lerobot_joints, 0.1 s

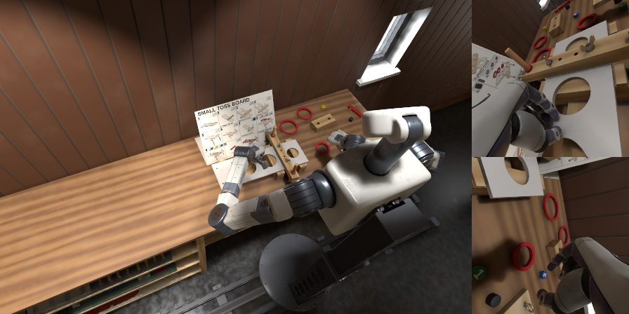R joints -2 53 -38 135 -2 -82 24, 378 -282 137, 10 -52 -85, 93 36 -11, 18, tips 15 25 124, 15 73 125, 6 43 74, -10 40 66, -21 39 59. L joints 21 39 -44 100 60 -49 -27, 480 112 80, 5 -10 -99, -49 86 -11, 12, tips 16 -34 124, 21 -61 126, 4 -61 125, -13 -62 122, -27 -64 109. Torso joints 830. Base. Camera -200 616 1362, 48 -27 -84, -40 -91 6
{"right_j1.pos": -1.6, "right_j2.pos": 52.5, "right_j3.pos": -37.7, "right_j4.pos": 135.0, "right_j5.pos": -2.3, "right_j6.pos": -82.0, "right_j7.pos": 24.0, "right_grip.pos": 19, "right_thumb_x.pos": 15.0, "right_thumb_y.pos": 24.7, "right_thumb_z.pos": 124.2, "right_index_x.pos": 15.4, "right_index_y.pos": 72.8, "right_index_z.pos": 125.3, "right_middle_x.pos": 6.0, "right_middle_y.pos": 43.3, "right_middle_z.pos": 73.7, "right_ring_x.pos": -9.8, "right_ring_y.pos": 40.5, "right_ring_z.pos": 65.9, "right_little_x.pos": -21.0, "right_little_y.pos": 38.7, "right_little_z.pos": 59.4, "left_j1.pos": 21.0, "left_j2.pos": 38.5, "left_j3.pos": -44.0, "left_j4.pos": 100.4, "left_j5.pos": 60.1, "left_j6.pos": -49.4, "left_j7.pos": -26.6, "left_grip.pos": 12, "left_thumb_x.pos": 15.7, "left_thumb_y.pos": -34.2, "left_thumb_z.pos": 124.1, "left_index_x.pos": 21.1, "left_index_y.pos": -60.9, "left_index_z.pos": 125.9, "left_middle_x.pos": 4.4, "left_middle_y.pos": -61.0, "left_middle_z.pos": 125.1, "left_ring_x.pos": -12.7, "left_ring_y.pos": -61.8, "left_ring_z.pos": 121.9, "left_little_x.pos": -27.2, "left_little_y.pos": -63.8, "left_little_z.pos": 109.4, "t1.pos": 830.0, "forward.pos": 0.0, "left.pos": 0.0, "turn_left.pos": 0.0}

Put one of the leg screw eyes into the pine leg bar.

{"right_j1.pos": -3.2, "right_j2.pos": 51.2, "right_j3.pos": -36.1, "right_j4.pos": 130.3, "right_j5.pos": -9.2, "right_j6.pos": -84.4, "right_j7.pos": 29.0, "right_grip.pos": 16, "right_thumb_x.pos": 14.8, "right_thumb_y.pos": 25.5, "right_thumb_z.pos": 124.7, "right_index_x.pos": 15.4, "right_index_y.pos": 67.8, "right_index_z.pos": 125.3, "right_middle_x.pos": 6.0, "right_middle_y.pos": 43.3, "right_middle_z.pos": 74.7, "right_ring_x.pos": -9.8, "right_ring_y.pos": 39.5, "right_ring_z.pos": 66.0, "right_little_x.pos": -20.8, "right_little_y.pos": 38.7, "right_little_z.pos": 59.4, "left_j1.pos": 20.4, "left_j2.pos": 37.9, "left_j3.pos": -44.6, "left_j4.pos": 97.9, "left_j5.pos": 60.9, "left_j6.pos": -47.8, "left_j7.pos": -29.0, "left_grip.pos": 24, "left_thumb_x.pos": 13.7, "left_thumb_y.pos": -22.2, "left_thumb_z.pos": 126.1, "left_index_x.pos": 21.1, "left_index_y.pos": -61.1, "left_index_z.pos": 125.3, "left_middle_x.pos": 4.4, "left_middle_y.pos": -60.8, "left_middle_z.pos": 124.4, "left_ring_x.pos": -12.7, "left_ring_y.pos": -61.8, "left_ring_z.pos": 121.9, "left_little_x.pos": -27.0, "left_little_y.pos": -63.8, "left_little_z.pos": 109.4, "t1.pos": 828.8, "forward.pos": 0.0, "left.pos": -0.1, "turn_left.pos": 0.0}
